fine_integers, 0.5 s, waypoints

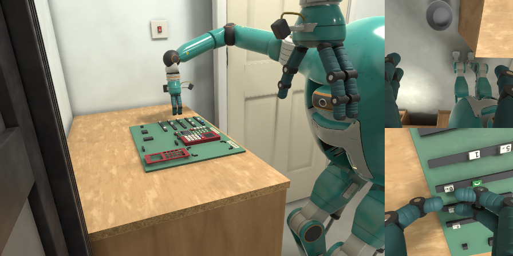R 488 -475 40, 0 6 -100, 12 99 6, 13, tips 0 -16 129, 12 14 130, -12 14 131. L 414 217 243, 0 0 -100, 0 -100 0, 126, tips 0 75 145, 12 -74 147, -12 -74 147. Base. Camera 735 570 354, -27 -90 -33, -95 31 -5
48836,-47494,3983,1886,31332,990,1283,0,-1568,12947,1151,1449,13037,-1152,1402,13066,41360,21685,24259,31401,14,3,12610,0,7514,14544,1151,-7405,14655,-1152,-7406,14654,0,0,0

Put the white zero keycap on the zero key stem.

48866,-47286,1757,1520,31355,973,1295,0,-1593,12985,1151,1459,13029,-1152,1413,13059,41360,21685,24253,31403,7,6,12610,0,7514,14544,1152,-7405,14655,-1152,-7406,14654,0,1,0
